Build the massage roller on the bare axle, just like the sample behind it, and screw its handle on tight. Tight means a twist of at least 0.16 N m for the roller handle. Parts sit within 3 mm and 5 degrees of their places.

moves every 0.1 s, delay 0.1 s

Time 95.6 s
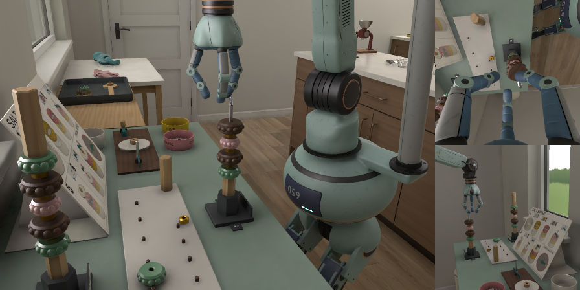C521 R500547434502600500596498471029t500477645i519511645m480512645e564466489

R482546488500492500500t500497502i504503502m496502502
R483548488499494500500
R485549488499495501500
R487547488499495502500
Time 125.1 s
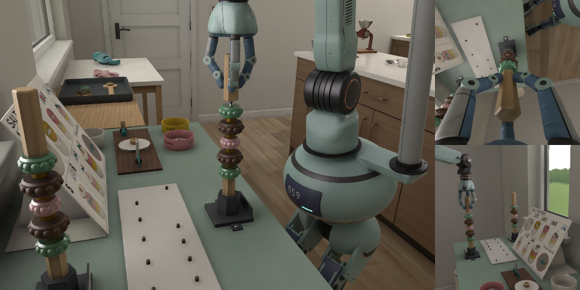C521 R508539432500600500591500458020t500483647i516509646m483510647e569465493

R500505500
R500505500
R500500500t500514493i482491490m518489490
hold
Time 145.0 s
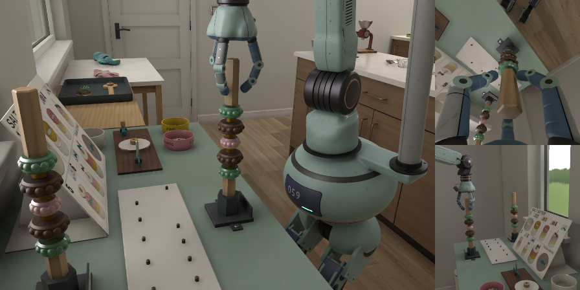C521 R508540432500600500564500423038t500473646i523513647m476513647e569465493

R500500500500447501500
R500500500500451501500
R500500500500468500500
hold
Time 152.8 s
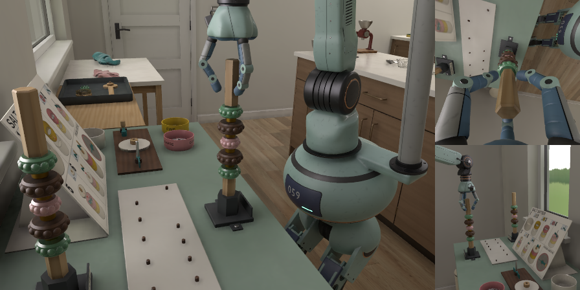C521 R508540432500600500600500499034t500475646i522512647m478513646e569465493

R500500500500501500500t500504500i495498500m504498500
Rt500504500i495498500m504498500
R500500500500501500500t500504500i495497500m504498500
R500500500500505500500t500504500i498499500m500499500
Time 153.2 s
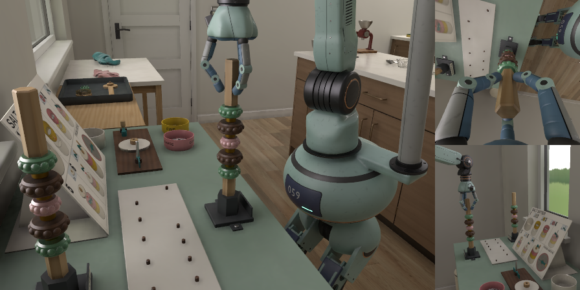C521 R508540432500600500600500498024t500480646i517510647m482511647e569465493

R500500500500523500500t500501500i498499499m501499499
R500500500500542499500t500508496i487493493m512493494
R500500500500551499500t500516491i477487485m523486486
R499500500500552500500t500522488i470484479m530482480
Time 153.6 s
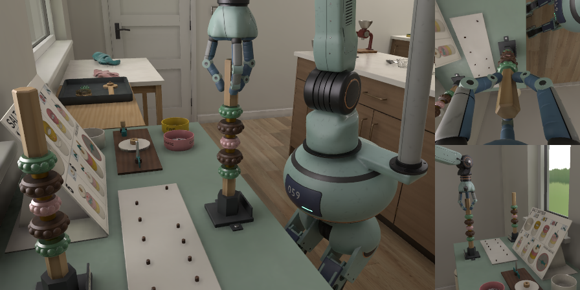C521 R508540432500600500590500456021t500482646i516508647m483510646e569465493

R500500500500553500500t500521488
R500499500500553499500m528483481
R500499500500554499500i471486480
R499499500500554500500
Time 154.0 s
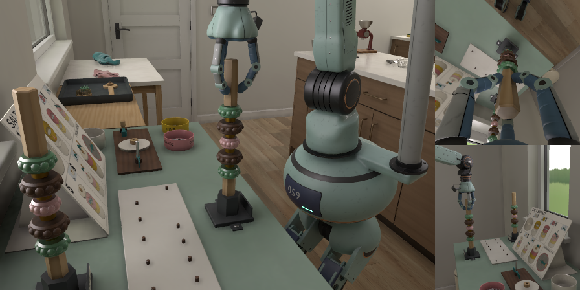C521 R508541432500600500532500405020t500483646i515508646m484510646e569465493

R500499500500554500500
R500499500500554500500
R500499500500554499500
R500499500500554499500
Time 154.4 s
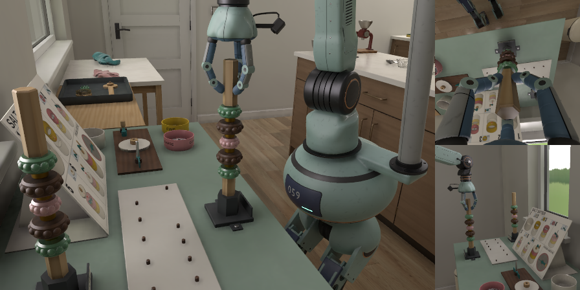C521 R508541432500600500454500411020t500483645i515508646m483510646e569465493

R500499500500553500500
R500499500500554500500
R500499501500554500500
R500499501500554500500
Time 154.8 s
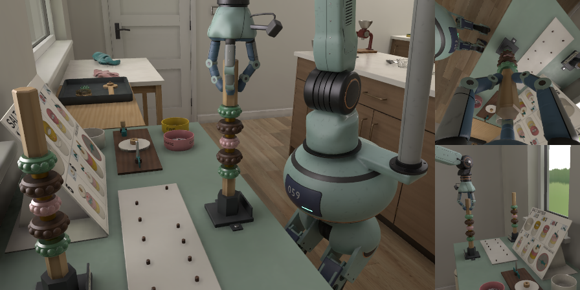C521 R508541432500600500404500472020t500483645i515508646m483510646e569465493

R500499500500553500500
R500499500499553500500
R500499500499553500500
R500499500500550499500
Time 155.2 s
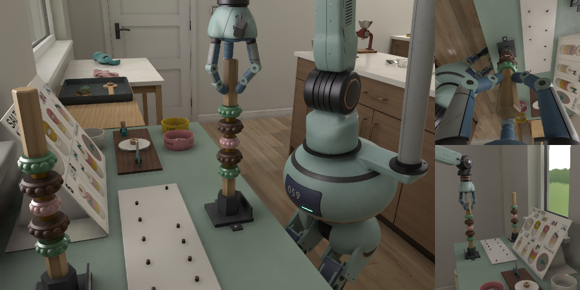C521 R508541432500600500413500548020t500483645i515508646m483510646e569465493

R500499500500540499500i471487481
R500499500500526500500
R500499500500520500500
R500499500500519500500
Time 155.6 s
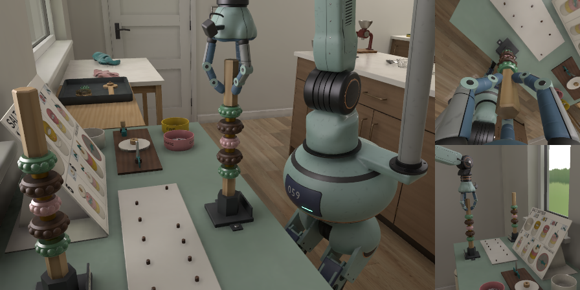C521 R508541432500600500449500586020t500483645i515508646m483510646e569465493

R500499500500519500500
R500499500500518500500
R500498501500518500500
R500498501500519500500
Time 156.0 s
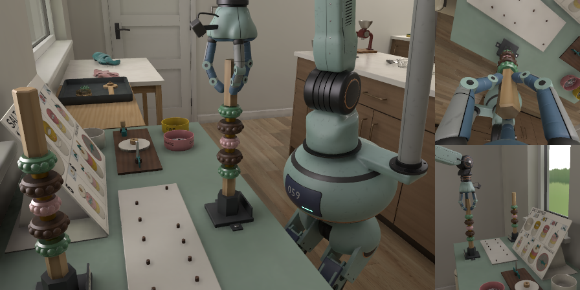C521 R508541432500600500475500597020t500483645i515508646m484510646e569465493

R500499500500519500500i470488480
R500499500500518500500
R500499501500514500500
R500499501500510500500i468490480m525480481
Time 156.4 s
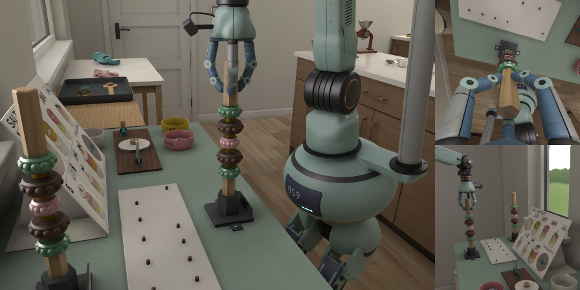C521 R508541432500600500502500600020t500483645i517507646m485512646e569465493

R500498501500507500500
R500498500500506500500i467491479m524480481
R500499500500507500500
R500499501500507500500
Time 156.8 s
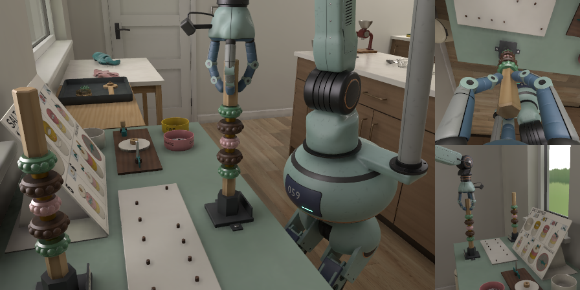C521 R508541432500600500512500599020t500483645i517506646m486512646e569465493

R500499501500507500500i466492479m523479481
R500500500500498500500
hold
hold
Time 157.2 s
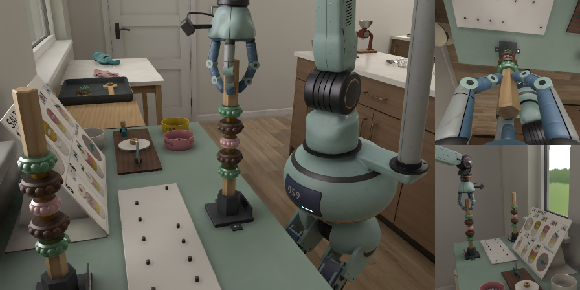C521 R508541432500600500513500599020t500483645i516507646m485511646e569465493

hold
Ri466493479m524478481
Rt500511495i483494492m513489492
Rt500501500i500499500m501500500
Rt500498500i502501500m498501500
Rt500496500i503502500m497502500
Rt500490500i509507500m491504500
Rt500481500i515511500m484507500
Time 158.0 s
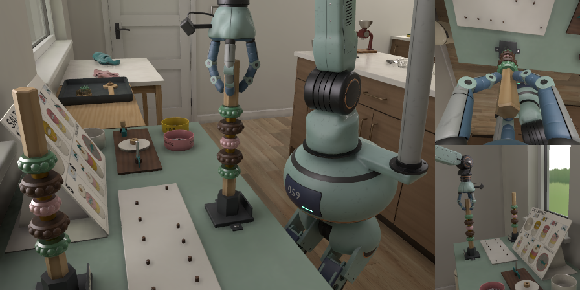C521 R508541432500600500513500599027t500479646i519508647m482513646e569465493

Rt500486500i511509500m488505500
Rt500493500
hold
R500499500
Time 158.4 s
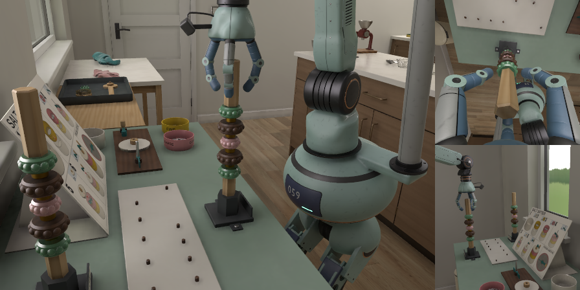C521 R508541432500600500513500599056t500463646i531518647m469518646e569465493

R500497500
R500494500
R500487500
R500478500
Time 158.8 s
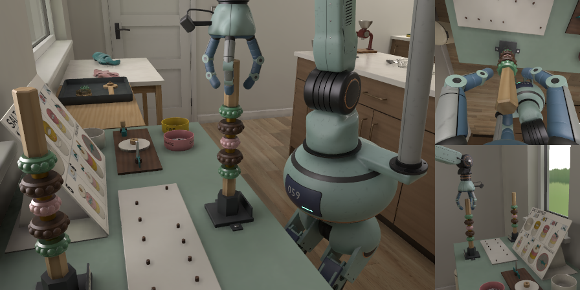C521 R508539432500600500513500599056t500464646i531518647m469518646e569465493

R500468500
R500460500
R499459501
R497462504
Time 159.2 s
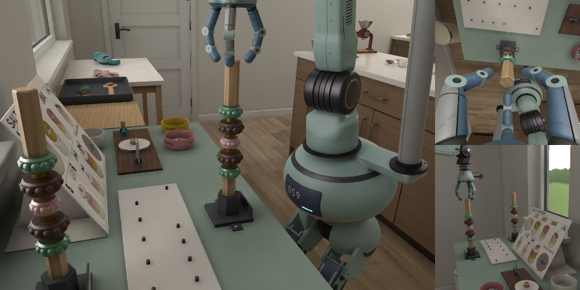C521 R508524432500600500513500599056t500464646i531518647m469518646e569465494

R493467507
R489473510
R488481510
R491490508
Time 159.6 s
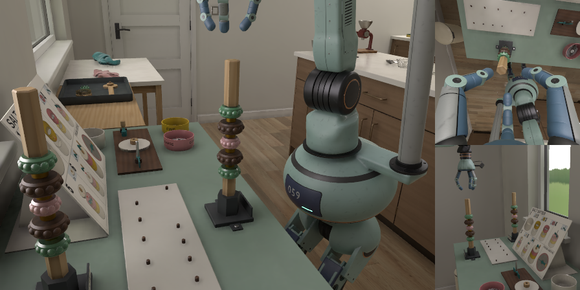C521 R504510436500600500514500599056t500464646i531518647m469518646e568465492

R495495505
R498498502
hold
hold
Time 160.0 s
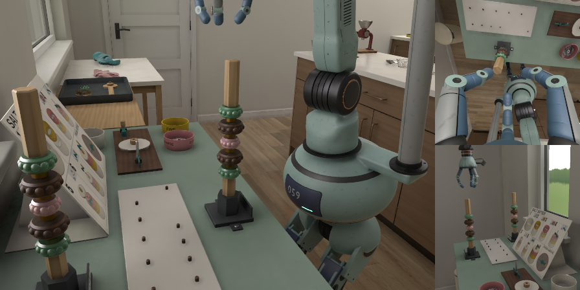C521 R502508437500600500514500599056t500464646i531518647m469518646e567465492

hold
hold
hold
hold
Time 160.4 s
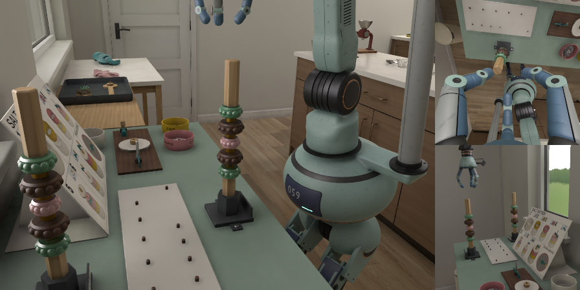C521 R502508437500600500514500599056t500464646i531518647m469518646e567465492

hold
hold
hold
hold
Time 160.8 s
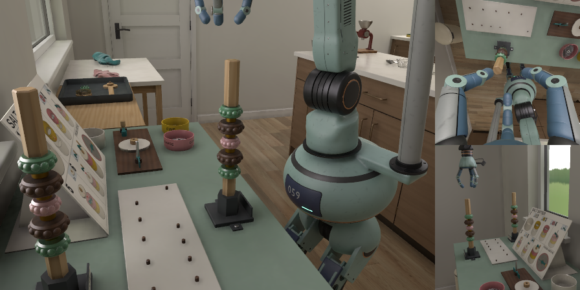C521 R502508437500600500514500599056t500464646i531518647m469518646e567465492

done
